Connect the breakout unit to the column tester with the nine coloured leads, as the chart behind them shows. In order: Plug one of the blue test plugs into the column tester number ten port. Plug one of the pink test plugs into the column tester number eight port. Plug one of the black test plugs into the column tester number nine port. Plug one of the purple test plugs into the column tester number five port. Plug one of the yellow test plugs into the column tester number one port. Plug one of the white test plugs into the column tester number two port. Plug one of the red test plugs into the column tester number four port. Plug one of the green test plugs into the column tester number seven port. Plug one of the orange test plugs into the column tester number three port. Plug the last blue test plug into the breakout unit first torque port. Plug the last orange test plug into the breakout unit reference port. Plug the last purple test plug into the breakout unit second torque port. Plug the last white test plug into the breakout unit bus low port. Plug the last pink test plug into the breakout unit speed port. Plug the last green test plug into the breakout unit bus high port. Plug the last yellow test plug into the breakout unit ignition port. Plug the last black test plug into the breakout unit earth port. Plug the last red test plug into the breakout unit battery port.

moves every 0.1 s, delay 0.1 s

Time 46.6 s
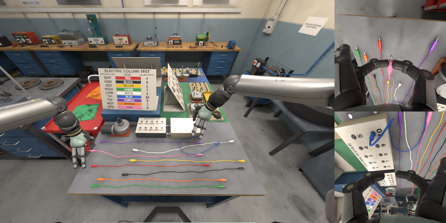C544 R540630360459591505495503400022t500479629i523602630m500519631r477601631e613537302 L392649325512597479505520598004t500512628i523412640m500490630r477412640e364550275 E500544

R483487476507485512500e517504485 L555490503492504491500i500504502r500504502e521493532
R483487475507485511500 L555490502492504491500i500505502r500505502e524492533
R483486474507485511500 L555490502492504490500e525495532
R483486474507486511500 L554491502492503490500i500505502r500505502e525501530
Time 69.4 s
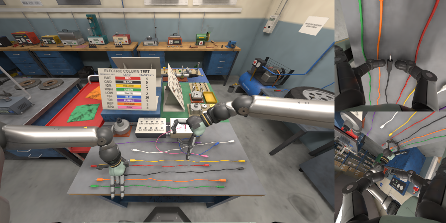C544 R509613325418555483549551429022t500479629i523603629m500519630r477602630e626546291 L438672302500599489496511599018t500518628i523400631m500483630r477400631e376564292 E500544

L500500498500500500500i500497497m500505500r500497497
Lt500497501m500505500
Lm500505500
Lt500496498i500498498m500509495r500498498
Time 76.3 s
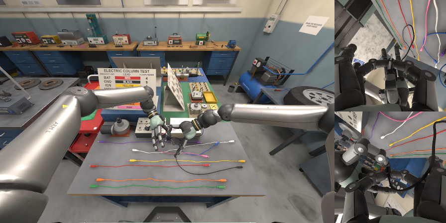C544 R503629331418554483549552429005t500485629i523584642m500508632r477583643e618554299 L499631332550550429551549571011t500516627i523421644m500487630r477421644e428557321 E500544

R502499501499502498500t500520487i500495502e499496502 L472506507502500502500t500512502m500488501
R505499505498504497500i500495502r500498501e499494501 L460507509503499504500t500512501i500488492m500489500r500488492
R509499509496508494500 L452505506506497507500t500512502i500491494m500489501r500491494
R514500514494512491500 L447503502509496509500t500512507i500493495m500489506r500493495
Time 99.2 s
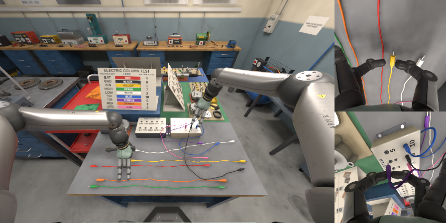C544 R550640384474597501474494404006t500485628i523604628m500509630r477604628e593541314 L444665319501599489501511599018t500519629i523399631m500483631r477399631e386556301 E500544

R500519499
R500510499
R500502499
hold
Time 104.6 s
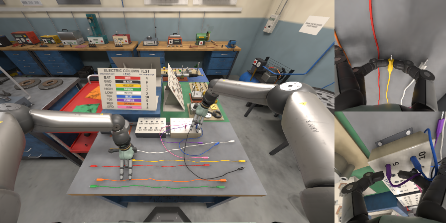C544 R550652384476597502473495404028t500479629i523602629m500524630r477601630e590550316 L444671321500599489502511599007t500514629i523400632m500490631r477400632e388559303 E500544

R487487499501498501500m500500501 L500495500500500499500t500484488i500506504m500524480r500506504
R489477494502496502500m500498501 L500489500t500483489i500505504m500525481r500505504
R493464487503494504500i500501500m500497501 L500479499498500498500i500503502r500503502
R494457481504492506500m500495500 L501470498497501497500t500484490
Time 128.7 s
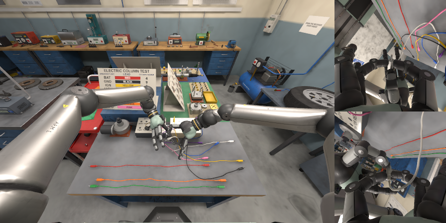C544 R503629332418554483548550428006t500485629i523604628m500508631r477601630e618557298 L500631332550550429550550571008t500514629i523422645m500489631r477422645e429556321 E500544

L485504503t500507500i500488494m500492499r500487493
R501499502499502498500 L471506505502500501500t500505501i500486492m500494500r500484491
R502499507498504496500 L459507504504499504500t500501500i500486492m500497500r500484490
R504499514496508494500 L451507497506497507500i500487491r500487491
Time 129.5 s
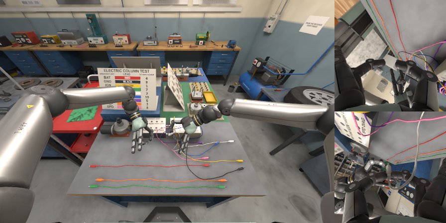C544 R507629341423563491541539417006t500485629i523604628m500508631r477601630e617555299 L471636331546565439539547579019t500519628i523399631m500483630r477400631e405552314 E500544

R509500526493514489500 L450504484509496511500
R509499526493514489500e484487513 L450505484509496512500i500499499
R509499525494514489500e484486513 L450505484509496512500r500497497
R509499525494514489500 L450505484509496511500
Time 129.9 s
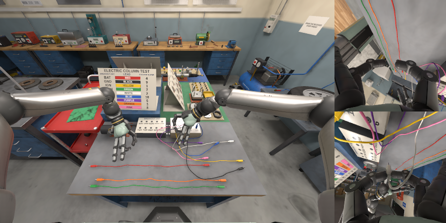C544 R511630353433574499527523407006t500485629i523604628m500508631r477601630e613551304 L449639324537579451527541587018t500519628i523398629m500483630r477400631e385548301 E500544

R509500526493515489500 L448505483510496511500
R508500525493514489500 L450504484510496511500
R509500526493514489500 L449505483509496512500
R509499525494514489500 L451505484509496512500
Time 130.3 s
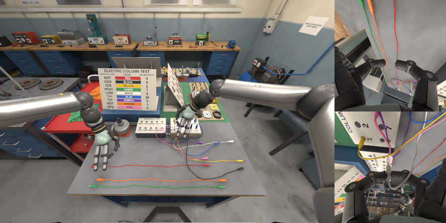C544 R514631363444583503512511401006t500485629i523604628m500508631r477601630e604547309 L429642319527589464517532593018t500519628i523397629m500483630r477400631e370546285 E500544

R510500526494515489500 L450505484509496512500
R510500526494514489500 L451507484509496511500
R509502525493514489500 L452510486509496511500
R507508521494512491500 L458517490508496510500
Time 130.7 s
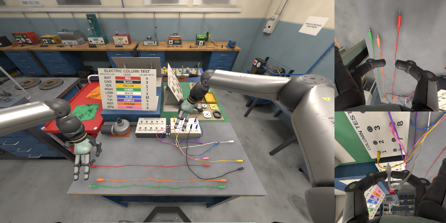C544 R519632377461592504489500401006t500485629i523604628m500508631r477601630e592543315 L404645311512597480505520598018t500519628i523397629m500483630r477400631e361548267 E500544

R507516518496510493500 L467526495506497508500
R506525511498506495500e481507507 L480534501504498506500e501505504
R503529504499502498500e483515505 L494535507e505505517
R502526501 L500527508e506508518
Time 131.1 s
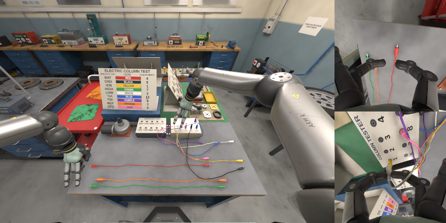C544 R522637384471596502475495403006t500485629i523604628m500508631r477601630e580545320 L390654309502599488499512599018t500519628i523397629m500483630r477400631e358552260 E500544

R501518499 L502518504
R501509497 L501509501
hold
hold
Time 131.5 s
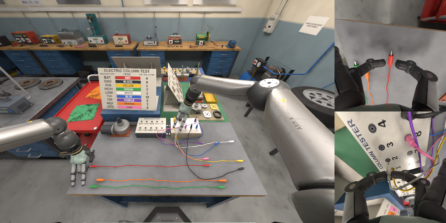C544 R522647384472596502474494404006t500485629i523604628m500508631r477601630e577550320 L389665312500599489499511599018t500519628i523397629m500483630r477400631e360554264 E500544

hold
hold
hold
R502500499 L502499500
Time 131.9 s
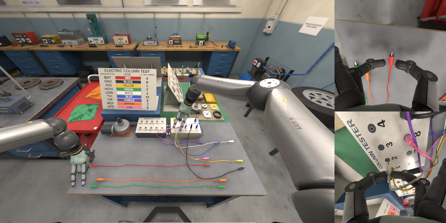C544 R522647385472596502474494404006t500485629i523604628m500508631r477601630e577550321 L389665312500599489499511599018t500519628i523397629m500483630r477400631e360554265 E500544

R503500498 L503498500
L503498500
hold
R501499499
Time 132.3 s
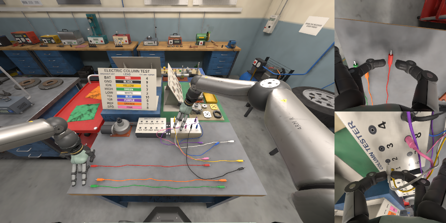C544 R523647385472596502474494404006t500485629i523604628m500508631r477601630e577550320 L389665312500599489499511599018t500519628i523397629m500483630r477400631e360554265 E500544

hold
hold
R501501498 L501501498
R501502499 L501504498
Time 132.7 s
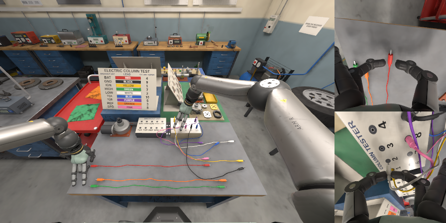C544 R523647385472596502474494404006t500485629i523604628m500508631r477601630e577550320 L390665312500599489499511599018t500519628i523397629m500483630r477400631e360554265 E500544

R501503499 L501505498
R500503499 L501504498
R500503499 L501504498
R501502498 L500505498
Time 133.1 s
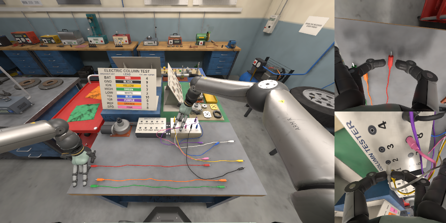C544 R522649385472596502474494404006t500485629i523604628m500508631r477601630e577551320 L390667312500599489499511599018t500519628i523397629m500483630r477400631e360555266 E500544

R501501498 L500505499
R501501499 L501505499
R501503499 L502504499e502506504
R501504498 L501504499e501506502
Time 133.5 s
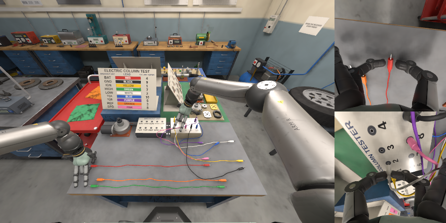C544 R523650385472596502474494404006t500485629i523604628m500508631r477601630e576551321 L389670312500599489499511599018t500519628i523397629m500483630r477400631e360555267 E500544

R501505498 L500504499e501504502
R501506499 Le501503502
R502508499 L501500499t500500501
R501508499
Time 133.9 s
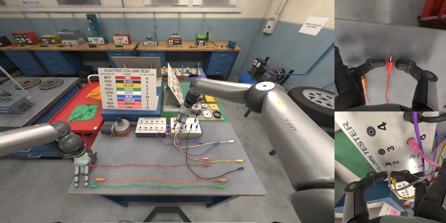C544 R522651385472596502474494404006t500485628i523604628m500508630r477601630e576552321 L389671312500599490499510599018t500519628i523397629m500483630r477400631e360557267 E500544

R502509498
R502510498
R501499499 L501499500t500500501
R501497499 Lt500500502
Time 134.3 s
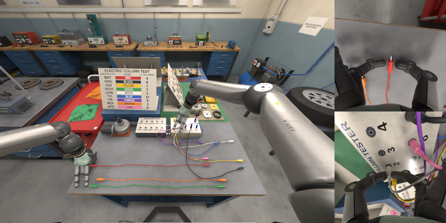C544 R522652386472596502474495404006t500485628i523604628m500509630r477601630e575553322 L389671312500599490499510599018t500519628i523397629m500483630r477400631e360557267 E500544

hold
hold
Lt500502502
hold
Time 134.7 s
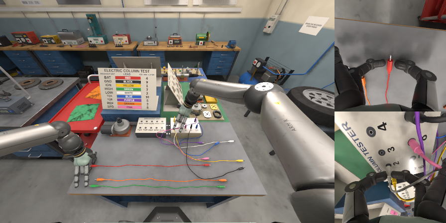C544 R522652385472596502474494404006t500485628i523604628m500509630r477601630e575553321 L389671312500599489499511599017t500518629i523397629m500483630r477400631e360557266 E500544

R501501498
R501505498
R502509498 Lt500502501
R502512498500500499500
Lt500502501
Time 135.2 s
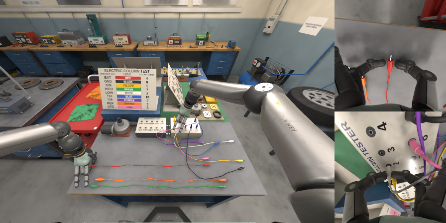C544 R522652385472596502474495404006t500485628i523604628m500509630r477601630e576554321 L389671312500599490499510599017t500518629i523397629m500483630r477400631e360557267 E500544

R501503499
R501496499
Lt500502501
hold
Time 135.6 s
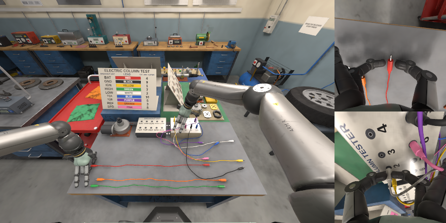C544 R523653385473596502474495404006t500485628i523604628m500509630r477601630e575554321 L389671312500599489499511599017t500518629i523397629m500483630r477400631e360557267 E500544

hold
Rt500501500i500499501m500505500r500501499
R501498499500501500500t500497500m500510500
Rt500496501m500511500
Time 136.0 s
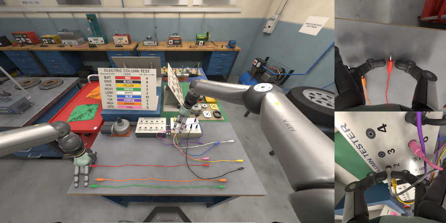C544 R523653385473596502474495404006t500485629i523604628m500509631r477602630e575553321 L389671312500599489499511599018t500518629i523397629m500483630r477400631e360557266 E500544

R501498498t500496500m500509499r500502498
R501496498t500498500m500502500
R500494499500499500500m500498500 Lt500503501
hold
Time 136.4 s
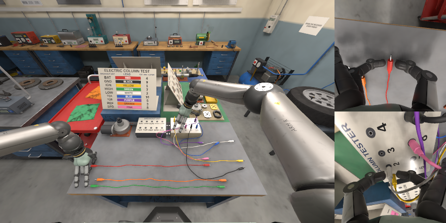C544 R523652385473596502473495404020t500482629i523603629m500519630r477601631e576553321 L389671312500599489499511599018t500518629i523397629m500483630r477400631e360557266 E500544

R501498499
hold
Lt500502502
Rt500502500m500499500r500502498
Rt500505500m500495500 Lt500501502
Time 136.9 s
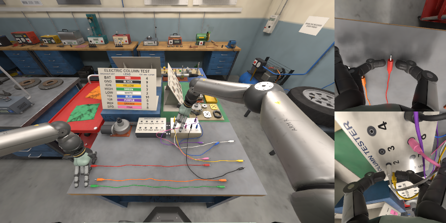C544 R522651385473596502474494404018t500481629i523603629m500517630r477601631e575552321 L389671312500599489499511599019t500519629i523397629m500483630r477400631e360557266 E500544

R501499499500501500500
Rt500504500m500495500r500502498
Rt500504500m500495500
Rt500502499i500499501m500495498
Rt500509494i500495504m500484490r500499500
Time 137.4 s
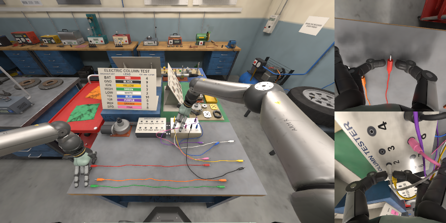C544 R522651385473596502473494404009t500486629i523603629m500512631r477600631e575552321 L389671312500599489499511599018t500519629i523397629m500483630r477400631e360557266 E500544

Rt500516489i500494505m500475482r500496503
Rt500517488i500494505m500473480r500494505
Rt500517488i500494505r500495504
Rt500518488i500494505m500473480r500497502
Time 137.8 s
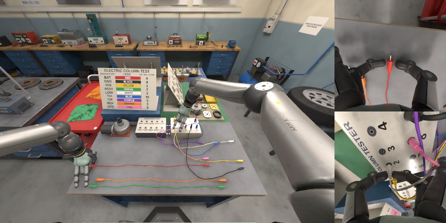C544 R522651385473596502473494404006t500487629i523598633m500510630r477594636e575552321 L389671312500599489499511599018t500519629i523397629m500483630r477400631e360557266 E500544

Ri500493505m500473479r500497502 Lt500501501
Ri500493505
Rt500518487r500497502
Ri500496503r500496502
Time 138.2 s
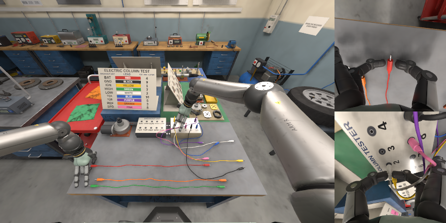C544 R522651385473596502473494404006t500487629i523590639m500510630r477590639e575552321 L389671312500599490499510599018t500519629i523397629m500483630r477400631e360557266 E500544

hold
Ri500500499r500497502
Rr500495502
hold
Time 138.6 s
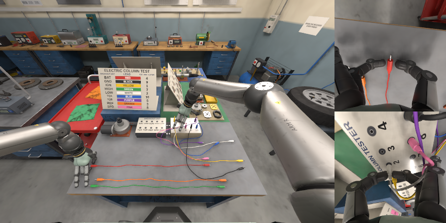C544 R522651385473596502473494404006t500487629i523587641m500510630r477587641e575552321 L389671312500599490499510599018t500519629i523397629m500483630r477400631e360557266 E500544

hold
Rr500495502
Ri500507496r500507496
Rr500517489
hold
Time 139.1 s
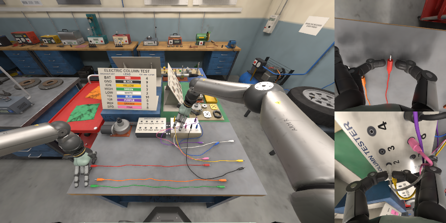C544 R522651385473596502473494404006t500487629i523585643m500510630r477582643e575552321 L389671312500599490499510599018t500519629i523397629m500483630r477400631e360557266 E500544

Ri500507495r500514490
Ri500507495r500509493
hold
Ri500506495
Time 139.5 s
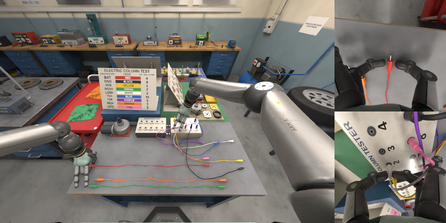C544 R522651385473596502473494404006t500487629i523591638m500510630r477601631e575552321 L389671312500599490499510599018t500519629i523397629m500483630r477400631e360557266 E500544

Ri500506495
hold
hold
hold
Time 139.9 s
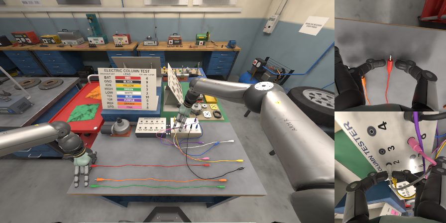C544 R522651385473596502473494404006t500487629i523597634m500510630r477603629e575552321 L389671312500599490499510599018t500519629i523397629m500483630r477400631e360557266 E500544

hold
R500499498
hold
hold
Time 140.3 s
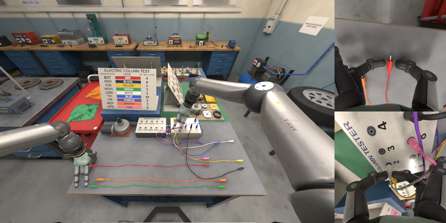C544 R522651385473596502473495404006t500487629i523597634m500510630r477603629e575552321 L389671312500599490499510599018t500519629i523397629m500483630r477400631e360557266 E500544

R501500498
R501502498
R501504498
R501506498
R501509498
